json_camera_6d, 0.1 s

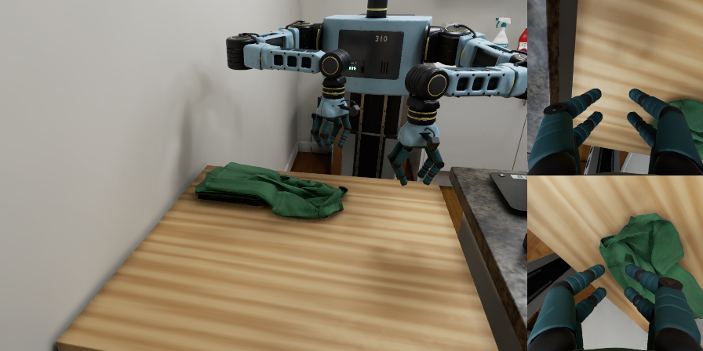R 190 -92 1156, 2 90 43, -80 27 -53, 26, tips 19 -21 131, 19 21 131, -19 21 131, -19 -21 131. L 351 1 960, 3 90 43, -100 3 1, 36, tips 18 26 132, 19 -26 131, -19 -26 131, -19 26 131. Base. Camera 1425, -2 -90 -43
{"right": {"position": [0.190, -0.092, 1.156], "rotation": [0.600, 0.333, -0.728, -0.800, 0.272, -0.535], "gripper": 0.026, "thumb": [0.019, -0.021, 0.131], "index": [0.019, 0.021, 0.131], "middle": [-0.019, 0.021, 0.131], "ring": [-0.019, -0.021, 0.131]}, "left": {"position": [0.351, 0.001, 0.960], "rotation": [0.005, 0.430, -0.903, -1.000, 0.027, 0.007], "gripper": 0.036, "thumb": [0.018, 0.026, 0.132], "index": [0.019, -0.026, 0.131], "middle": [-0.019, -0.026, 0.131], "ring": [-0.019, 0.026, 0.131]}, "base": [0.000, 0.000, 0.000]}

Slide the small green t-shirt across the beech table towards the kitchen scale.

{"right": {"position": [0.195, -0.087, 1.169], "rotation": [0.648, 0.317, -0.693, -0.762, 0.292, -0.578], "gripper": 0.026, "thumb": [0.019, -0.021, 0.131], "index": [0.019, 0.021, 0.131], "middle": [-0.019, 0.022, 0.131], "ring": [-0.019, -0.021, 0.131]}, "left": {"position": [0.304, 0.002, 0.975], "rotation": [-0.203, 0.419, -0.885, -0.979, -0.071, 0.191], "gripper": 0.035, "thumb": [0.018, 0.026, 0.132], "index": [0.019, -0.026, 0.131], "middle": [-0.019, -0.026, 0.131], "ring": [-0.019, 0.026, 0.131]}, "base": [0.000, 0.000, 0.000]}
